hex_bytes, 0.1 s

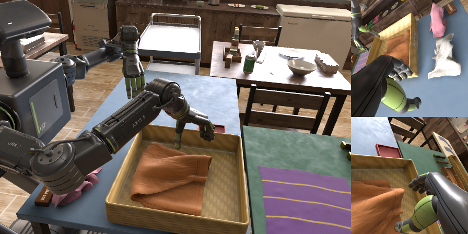R 73 507 698, 5 100 -3, 81 -2 58, 83, tips 15 -2 124, 21 96 125, 4 95 125, -12 97 121, -28 95 107. L -156 498 993, 0 100 1, -26 -1 97, 52, tips 15 -14 124, 21 -80 125, 4 -80 125, -12 -81 122, -28 -83 109. Base. Camera 667, 3 52 85, 100 -5 0

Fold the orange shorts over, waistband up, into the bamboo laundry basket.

7EC8368287FA7CF7592408008008008008008008008008008017ED7FF800800800800800800800800800769800800800800800800800800800800800800800800800800800800
